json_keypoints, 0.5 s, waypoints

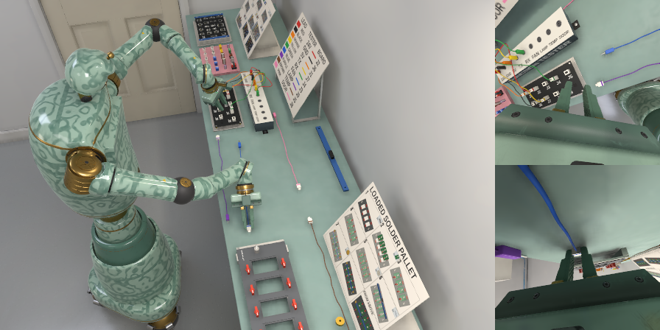R 555 -214 16, 1 -74 -68, 100 1 0, 15. L 496 309 172, 30 18 -94, -54 -78 -32, 22. Base. Camera 531 -1250 1448, 2 68 -73, 100 -8 -5
{"right": {"points": [554.1, -125.4, 96.6, 537.4, -214.0, 15.5, 572.4, -213.6, 15.5]}, "left": {"points": [460.4, 287.2, 284.3, 484.6, 293.0, 165.0, 507.3, 325.6, 178.6]}, "base": [0.0, 0.0, 0.000]}

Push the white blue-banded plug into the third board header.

{"right": {"points": [546.1, -129.1, 128.8, 537.3, -207.9, 38.1, 557.1, -209.8, 40.0]}, "left": {"points": [460.4, 287.3, 284.3, 484.6, 292.9, 165.0, 507.3, 325.6, 178.6]}, "base": [0.0, -0.1, 0.000]}
